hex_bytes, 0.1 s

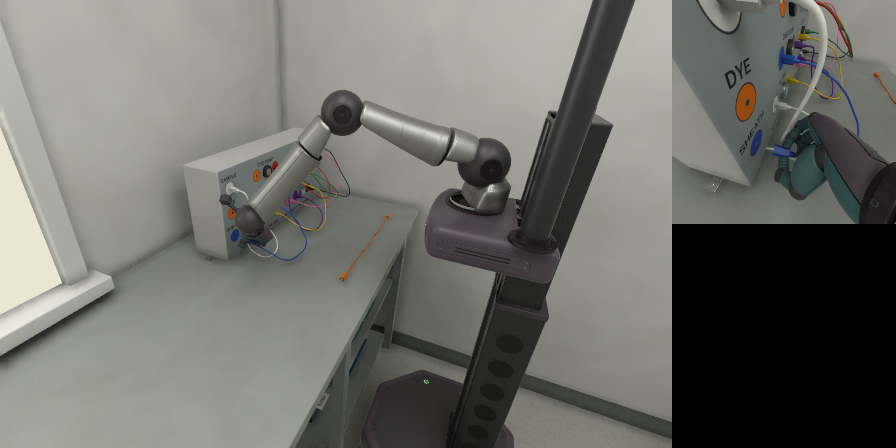R -264 559 944, -48 84 25, 45 0 89, 2, tips 16 35 106, 18 58 108, 6 46 61, -10 44 54, -23 43 49. Base. Camera 1455, 2 45 89, 100 -4 0

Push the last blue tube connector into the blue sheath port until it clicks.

800800800800800800FFF8008008008008008007F37F78038067F880D800800800800800800
